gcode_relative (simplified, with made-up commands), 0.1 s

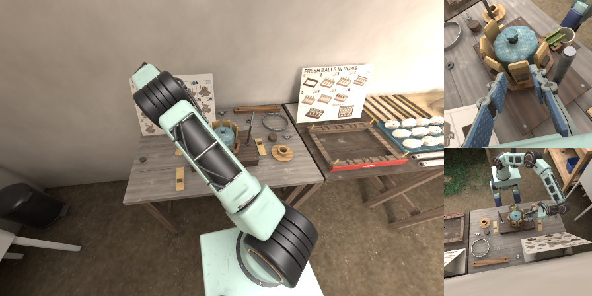R 538 107 177, -30 -64 -71, -90 43 0, 41. Base. Camera -5 121 668, 62 -12 -78, -19 -98 0

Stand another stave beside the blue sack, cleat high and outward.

G91 G1 X7.2 Y4.5 Z7.6 A1.9 B-0.4 C3.6 S45.3
